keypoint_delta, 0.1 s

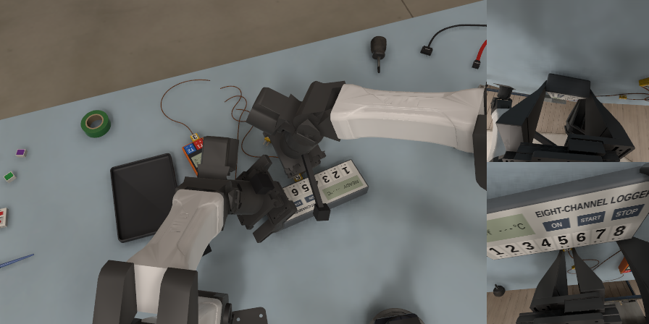R 40 795 422, -15 93 32, -91 0 -42, 15. L -14 797 342, 65 71 28, -40 0 92, 70. Camera 1670, -7 87 49, 100 8 0

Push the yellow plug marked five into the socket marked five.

R500500500513500507485500494 L500500500498499505502499496
